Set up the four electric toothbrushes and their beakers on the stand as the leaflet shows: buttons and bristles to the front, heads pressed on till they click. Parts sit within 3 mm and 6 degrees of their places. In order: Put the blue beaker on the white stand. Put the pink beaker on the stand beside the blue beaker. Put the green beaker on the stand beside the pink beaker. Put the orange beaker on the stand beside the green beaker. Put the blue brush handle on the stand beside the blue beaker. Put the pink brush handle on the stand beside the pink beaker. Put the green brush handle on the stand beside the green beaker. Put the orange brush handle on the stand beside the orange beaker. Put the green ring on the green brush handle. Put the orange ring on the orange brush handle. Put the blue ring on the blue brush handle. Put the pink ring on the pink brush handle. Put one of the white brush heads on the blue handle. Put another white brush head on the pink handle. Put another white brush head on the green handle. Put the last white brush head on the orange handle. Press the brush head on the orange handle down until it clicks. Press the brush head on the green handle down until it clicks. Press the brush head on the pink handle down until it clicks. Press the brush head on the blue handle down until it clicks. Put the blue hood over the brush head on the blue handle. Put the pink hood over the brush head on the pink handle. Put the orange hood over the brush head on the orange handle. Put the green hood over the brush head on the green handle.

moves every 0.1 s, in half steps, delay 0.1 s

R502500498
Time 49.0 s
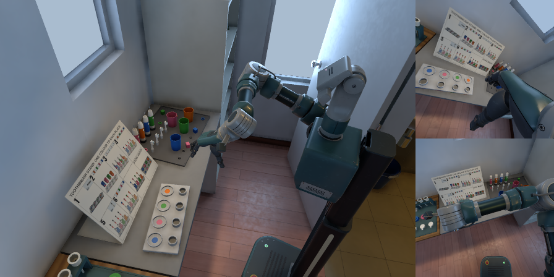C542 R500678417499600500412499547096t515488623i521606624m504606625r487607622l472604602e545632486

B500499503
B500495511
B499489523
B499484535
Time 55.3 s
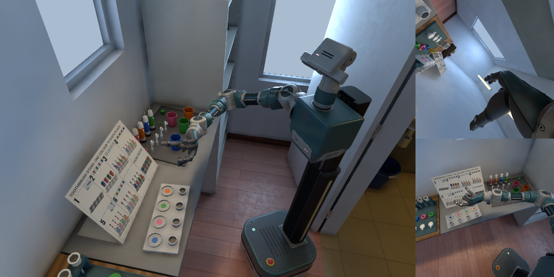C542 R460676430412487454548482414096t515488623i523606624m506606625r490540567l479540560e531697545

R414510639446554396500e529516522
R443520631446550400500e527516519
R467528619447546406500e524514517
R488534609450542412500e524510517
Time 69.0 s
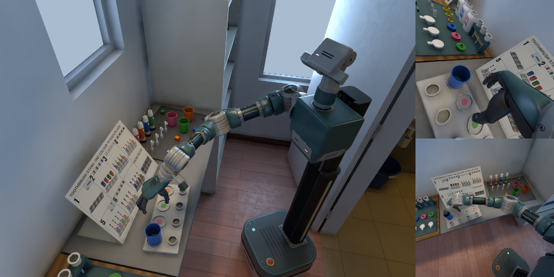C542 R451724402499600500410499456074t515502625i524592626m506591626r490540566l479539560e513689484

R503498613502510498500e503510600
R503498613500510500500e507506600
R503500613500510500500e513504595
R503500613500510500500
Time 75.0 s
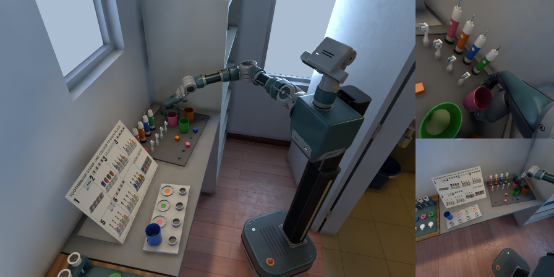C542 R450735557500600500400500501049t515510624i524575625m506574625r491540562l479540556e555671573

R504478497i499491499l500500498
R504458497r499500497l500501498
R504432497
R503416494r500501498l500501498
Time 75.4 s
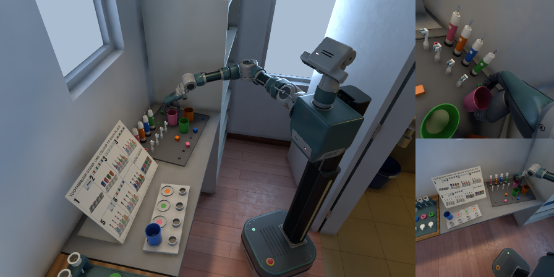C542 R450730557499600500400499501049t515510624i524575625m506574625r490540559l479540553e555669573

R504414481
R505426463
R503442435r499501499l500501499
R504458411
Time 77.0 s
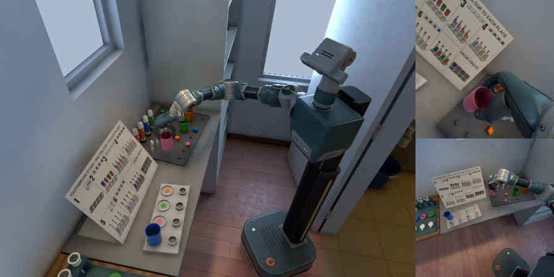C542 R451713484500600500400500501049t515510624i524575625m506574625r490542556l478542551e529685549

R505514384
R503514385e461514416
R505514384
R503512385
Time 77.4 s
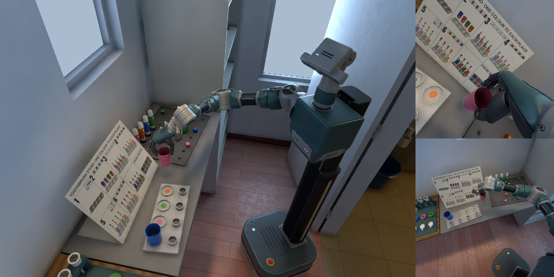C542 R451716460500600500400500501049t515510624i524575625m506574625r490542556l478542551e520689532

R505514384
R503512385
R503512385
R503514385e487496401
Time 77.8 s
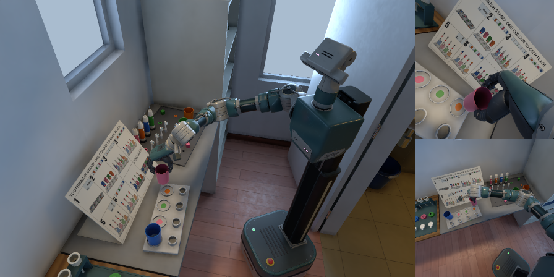C542 R452719437500600500400500501049t515510624i524575625m506574625r490542556l478542551e514691512

R503514387e493492402
R503512389e498490397
R504510395e505490400
R504512407e508488408
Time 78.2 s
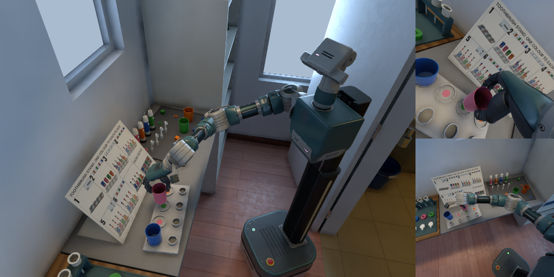C542 R452722411500600500400500500049t515510624i524575625m506574625r490542556l478542551e513689486

R504512423
R504512441
R503514459
R503514473
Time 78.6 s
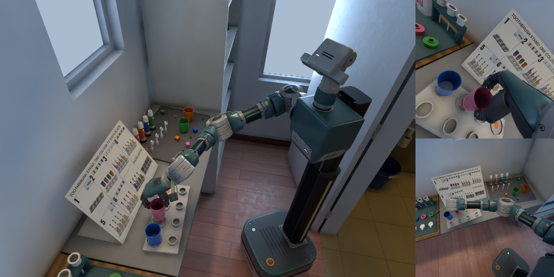C542 R452725399500600500400500500049t515510624i524575625m506574625r490542556l478542551e514688475

R502512486
hold
R502502500
hold
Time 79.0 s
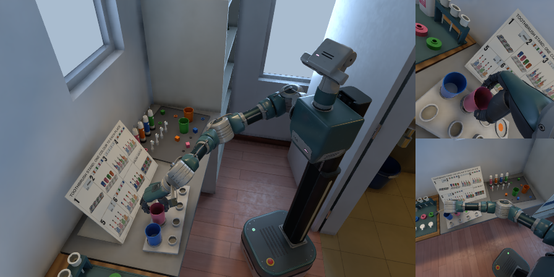C542 R452727396500600500400500500049t515510624i524575625m506574625r490542556l478542551e516688471

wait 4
R504500499t502519498m499489497r500501500
hold
hold
hold
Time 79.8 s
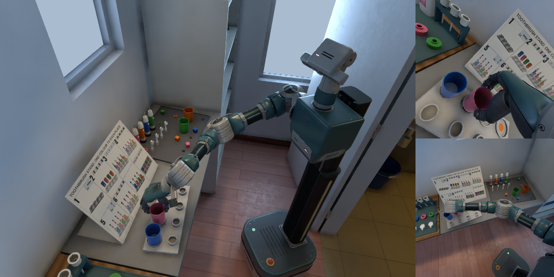C542 R452727396500600500400500500049t516510625i524575625m506573625r490543556l478542551e516688471

R504506499
R504516501
R504520501
R502518500
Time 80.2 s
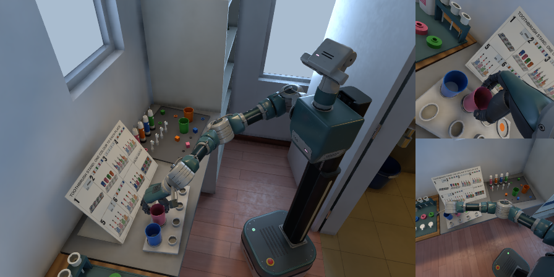C542 R452729397500600500400500500049t516510625i524575625m506573625r490543556l478542551e516689472

R502514498
R504510497
R504504499
hold
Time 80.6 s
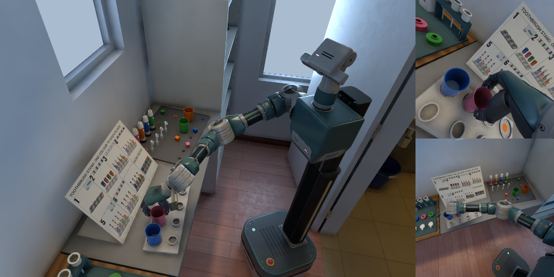C542 R452732397500600500400500500049t516510625i524575625m506573625r490543556l478542551e517690471

hold
Rt500519498
Rt500514499i500493499m500492498
Rt500505500i500498500m500497500
Rt500499500i500501500m500501500
Rt500499500i500501500m500501500
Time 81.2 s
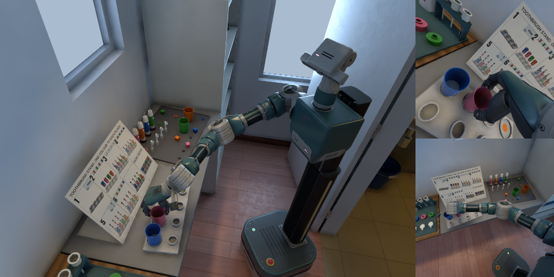C542 R452732397500600500400500500050t515509625i524575626m506574626r490543556l478542551e517691472

Rt500498500i500502500m500502500
Rt500498500i500502500m500502500
Rt500495500i500507500m500507500r500499501l500499501
Rt500496500i500509500m500511500r500500503
Rt500499500r500499504l501498505
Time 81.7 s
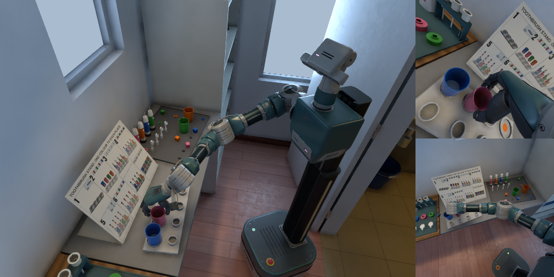C542 R452732397500600500400500500057t515506625i524579626m506578625r490543556l478542551e517691472

Rt500503500m501505500r500499503l500499503
R504496497t500499500i500505500m501505500r500497504l501499505
R504480497t500497500i500505500m500505500r500498504l500499504
R504462501m500504500r500498503l501499504
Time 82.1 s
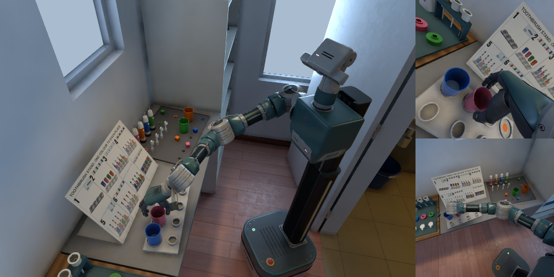C542 R452732397500600500400500500067t515505625i524587626m506587626r490541561l478540555e517691472

R504456516500502500500r500500502
R507464535500504500500r500500502
R508476561500506500500e486502558
R513488583500508500500e486510579
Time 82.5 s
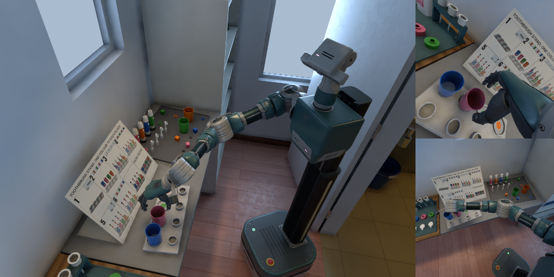C542 R453725400500600500400500502074t515502625i524591626m506591626r490540565l479539559e515689475

R515496601500508500500r500501501
R517500609500510498500
R515500613500510498500
R517500613502512500500
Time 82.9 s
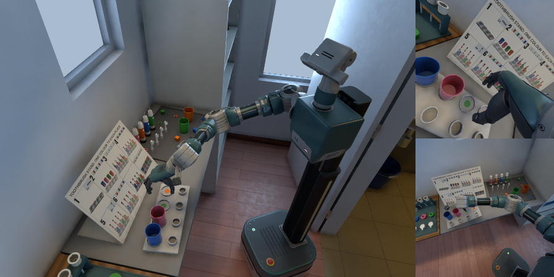C542 R455723419500600499400500508074t515502625i524591626m506591626r490540566l479539559e513692494

R517498613502512500500
R517500613502512498500e517502597
R515498613500512498500e521496598
R515498615500514500500
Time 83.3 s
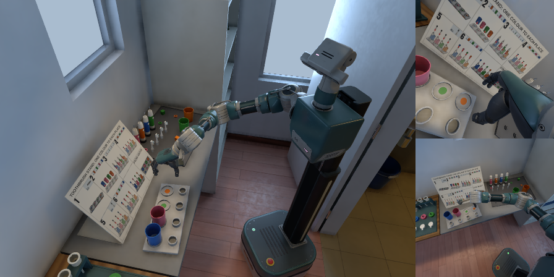C542 R457723442500600499401500516074t515502625i524591626m506591626r490540566l479539559e516695514

R517498613502514500500
R517500613502514500500
R517500611500512498500
R515500613500512498500
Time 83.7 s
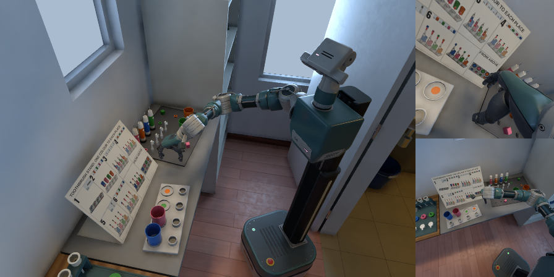C542 R460723466499600499403500525074t515502625i524591626m506591626r490540566l479539559e522694533

R515498613502514500500e548472584
R515498613502514500500
R517498611500512500500
R517498611500512500500
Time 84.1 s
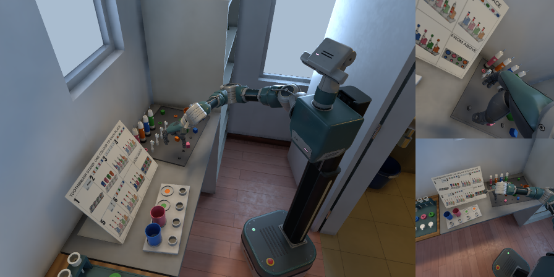C542 R462724489500600499406500534074t515502625i524591626m506591626r490540566l479539559e532689550

R517498613500512500500
R515498613500512500500
R515498611500512500500
R515498609502512500500
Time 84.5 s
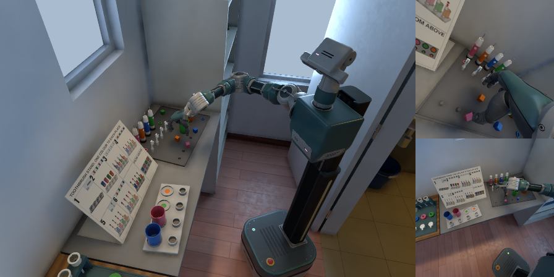C542 R465724513500600499409500542074t515502625i524591626m506591626r490540566l479539559e545680565

R515498601502510500500
R514498589500508500500
R512502573500506500500
R510504559500506500500
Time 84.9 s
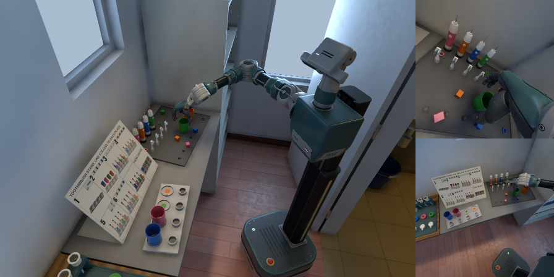C542 R467724534500600499412500548074t515502625i524591626m506591626r490540566l479539559e556668574

R507510539
R505510526500502500500
R504510512500502500500
R503506504
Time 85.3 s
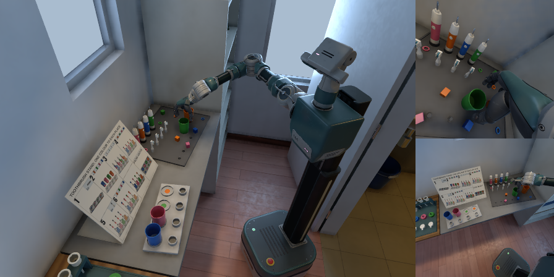C542 R468726544500600499414501550074t515502625i524591626m506591626r490540566l479539559e560663576

R502502500
hold
hold
hold
R501508496
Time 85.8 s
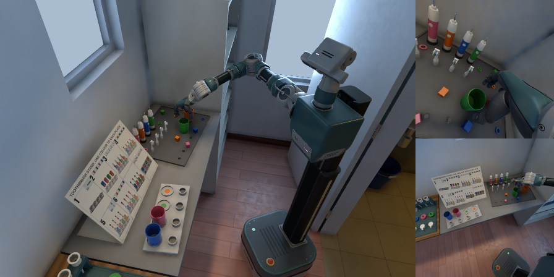C542 R468727544500600499414501551074t515502625i524591626m506591626r490540566l479539559e561663576

R499518496502498502500t500502500i499498500m500497500
R499526496t500504500i499496500m500495500
R502528498i500496500m500495500
R502528498t500504500i500496500m500495500
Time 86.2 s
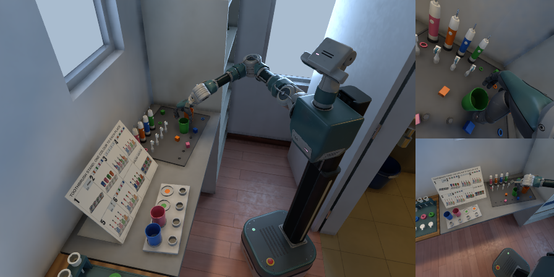C542 R468731544500600500414500550068t515504625i523588626m506587626r490540566l479539559e560664576

R502524500t500504500i500496500m500495500
R502514500i500496500m500495500
Rt499504500i500496500m500495500
Rt499504500i500496500m500495500
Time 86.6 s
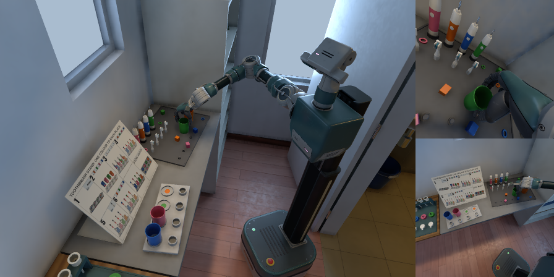C542 R468735544500600500414500550059t515508625i524583626m506581626r490540566l479539559e559666575

Rt500504500i500495500m500495500
Rt500504500i500495500m500495500
Rt500499500i500495500m500499500
Rt500504499i500499499m500498499
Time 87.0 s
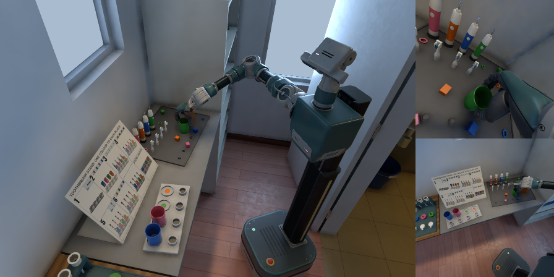C542 R468735544500600500414500550052t515511625i524578626m506577626r490540566l479539559e559666575

Rt501512499i500497499m500496498r500500497l500501498
Rt501519498i499494499m500492498l501500497
Ri499492499r500500497l501500497
Rt501518498i499490499m500490498r500500497l501500497
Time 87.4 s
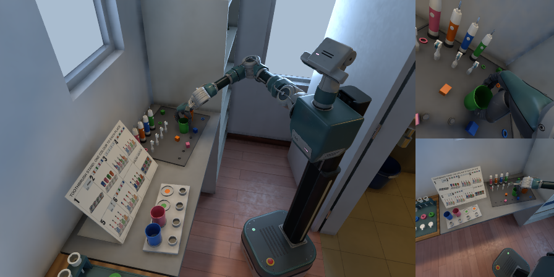C542 R468735544500600500414500550049t515513624i524578625m506576625r490540564l479539557e559666575

Rr500500497
Rr500500497l500500498
Rr500500497l500500498
R504496497
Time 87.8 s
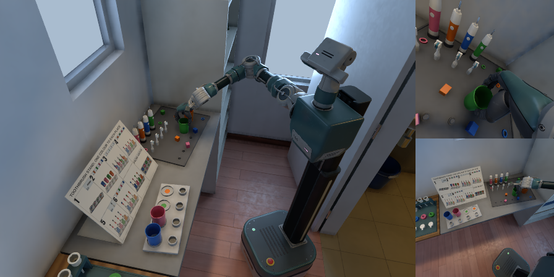C542 R468735544500600500414500550049t515513624i524577625m506576625r490540560l479539554e559666575

R503480496r500501497l500501498
R503460490500498500500
R500446472500494500500
R497442448500490500500r499501499l500501499
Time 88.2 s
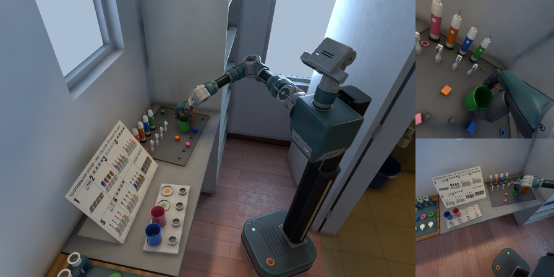C542 R468730543500600500413500550049t515513624i524577625m506576625r491541557l479540552e559665575

R493452420500488500500
R490466398500486500500
R489484386500486500500r500502499l500501500e443558463
R489492384500484500500
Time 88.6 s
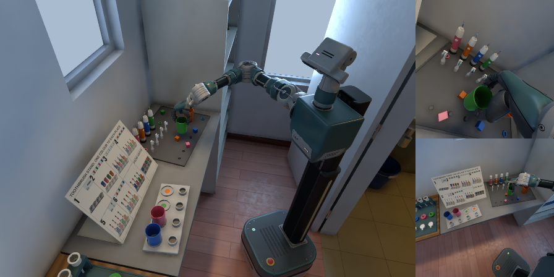C542 R466722526500600500409500542049t515513624i524577625m506576625r490542556l478541551e554671572

R489498384500484500500
R491502386500482500500
R491504384500482500500
R489504384500482500500
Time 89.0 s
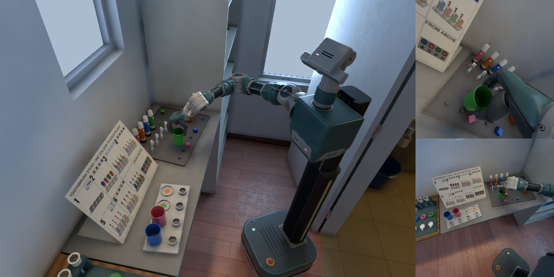C542 R464722502500600500405500531049t515513624i524577625m506576625r490543556l478542551e541683562

R489502384500482500500
R489502384498482500500
R491504384498482502500e452520426
R491504384500482502500
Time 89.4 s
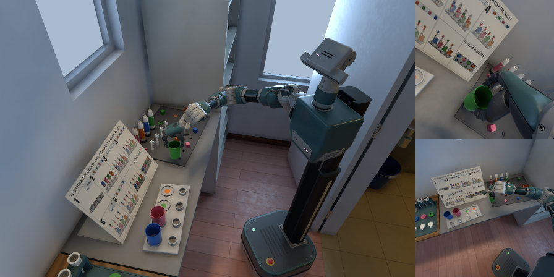C542 R461722479500600499402500518049t515513624i524577625m506576625r490543556l478542551e530691547

R489502384500482502500t502519497
R489502384500482500500
R489502384498482500500
R491502386498482500500
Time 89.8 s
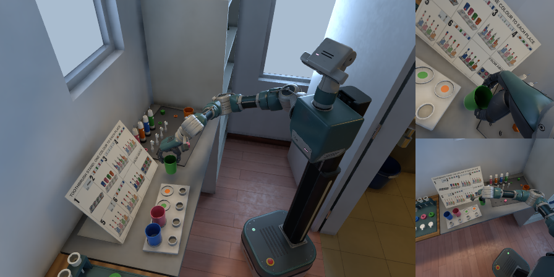C542 R459723455500600500400500506049t515513624i524578625m506576625r490543556l478542551e521694529

R491502386498484500500
R489502390500486502500e476494412
R490504398500488502500
R492504412500488502500
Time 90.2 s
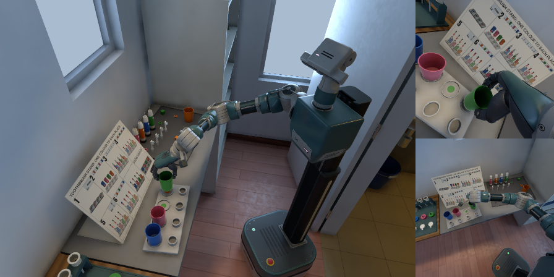C542 R456724432500600500400500495049t515513624i524578625m506576625r490543556l478542551e515695511

R496506428498492500500
R497506444498494500500
R499510462
R499512476500496502500
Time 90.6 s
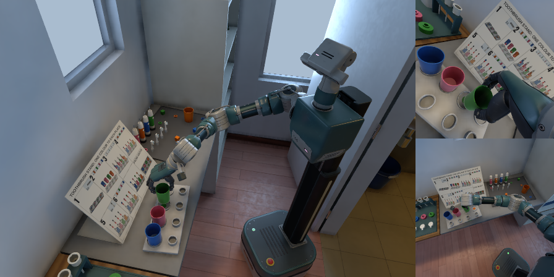C542 R455726418501600499401500489049t515513624i524578625m506576625r490543556l478542551e514694498

R500510488
R503506494
hold
hold
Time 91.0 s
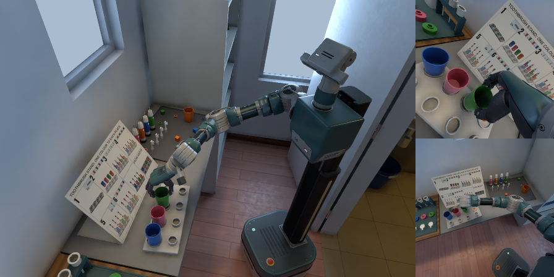C542 R455728416500600500401500488049t515513624i524578625m506576625r490543556l478542551e514695495

R502498500
hold
R502500500
R502508500
R502516500
R504518499
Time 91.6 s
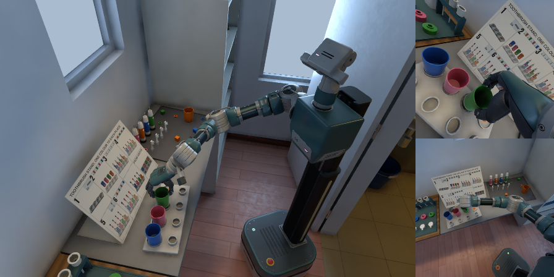C542 R454728416500600500401500488049t515513624i524578625m506576625r490543556l478542551e514695495

R504516497
R504512497
R502510500
R502506500
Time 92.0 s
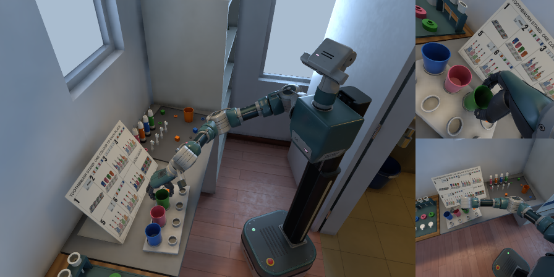C542 R455732416500600500401500488049t515513624i524578625m506576625r490543556l478542551e515697495

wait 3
Rt501509499i499495499m500495499
Rt499500500i500499500m500499500
Rt500499500i500501500m500501500
Rt500499500i500502500m500502500
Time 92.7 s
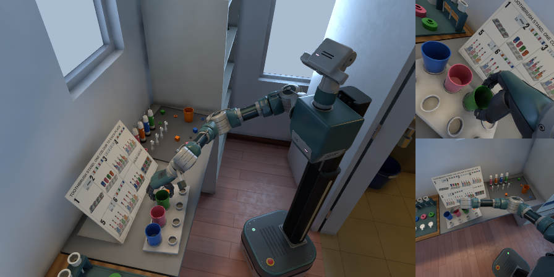C542 R454733416500600500401500488050t515511624i524578625m506576625r490543556l478542551e515697495

Rt500499500i500503500m500503500
Rt500498500i500503500m500503500
Rt500495500i500506500m500508500r500498503l501498502
Rt500497500r500499503l500499503
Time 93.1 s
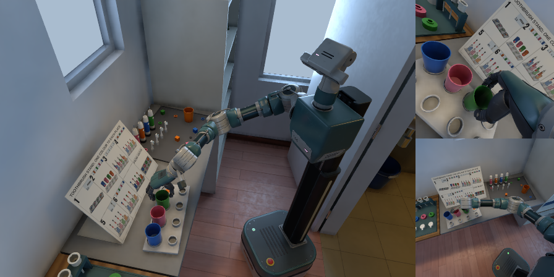C542 R454733416500600500401500488055t515510624i524581625m506579625r490543556l478542551e515697495

Rm500505500r500498506l501498506
hold
R504488499t500496500i500505500m500505500l500500503
R504470499i500506500m500506500r500500502l500500502
